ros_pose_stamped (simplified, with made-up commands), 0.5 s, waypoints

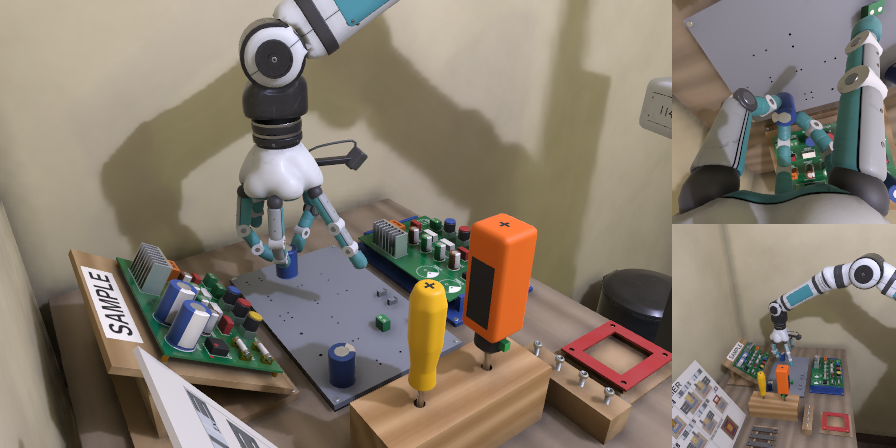R 747 -5 76, 0 0 -100, 78 62 0, 25, tips 0 -19 146, 99 -32 141, 12 17 146, -12 17 146, -94 -30 143. Base. Camera 790 604 420, -16 -88 -45, -98 19 -3
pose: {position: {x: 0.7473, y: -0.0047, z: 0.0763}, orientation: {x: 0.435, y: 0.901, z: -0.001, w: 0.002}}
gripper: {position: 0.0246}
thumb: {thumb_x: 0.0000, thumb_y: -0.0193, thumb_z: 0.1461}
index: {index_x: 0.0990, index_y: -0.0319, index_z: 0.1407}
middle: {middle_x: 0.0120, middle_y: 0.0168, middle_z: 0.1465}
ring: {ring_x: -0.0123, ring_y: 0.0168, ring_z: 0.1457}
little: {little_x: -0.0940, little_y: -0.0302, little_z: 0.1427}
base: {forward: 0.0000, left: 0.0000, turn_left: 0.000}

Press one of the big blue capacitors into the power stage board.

pose: {position: {x: 0.6751, y: 0.0006, z: 0.0764}, orientation: {x: 0.817, y: 0.577, z: -0.002, w: 0.000}}
gripper: {position: 0.0092}
thumb: {thumb_x: 0.0000, thumb_y: 0.0017, thumb_z: 0.1341}
index: {index_x: 0.1001, index_y: -0.0321, index_z: 0.1401}
middle: {middle_x: 0.0010, middle_y: 0.0003, middle_z: 0.1365}
ring: {ring_x: -0.0023, ring_y: 0.0029, ring_z: 0.1367}
little: {little_x: -0.0891, little_y: -0.0287, little_z: 0.1452}
base: {forward: -0.0002, left: 0.0001, turn_left: 0.000}
